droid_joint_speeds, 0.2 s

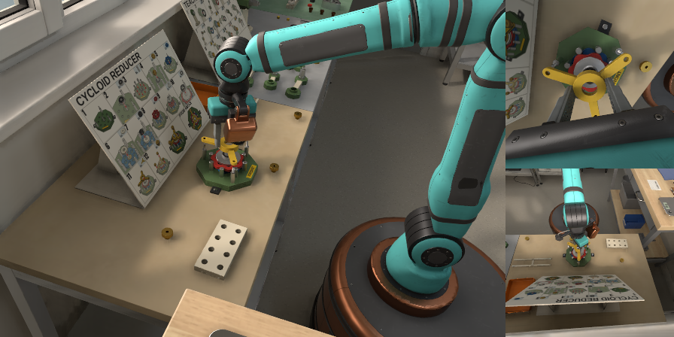R joints -3 2 111 0 67 -117, 652 27 836, 0 0 -100, -87 -49 0, 51. Camera 461 851 1465, 11 -76 -64, -97 -23 10

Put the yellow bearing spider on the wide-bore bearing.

[0.01, 0.00, 0.00, 0.01, 0.00, -0.01, 0.63]
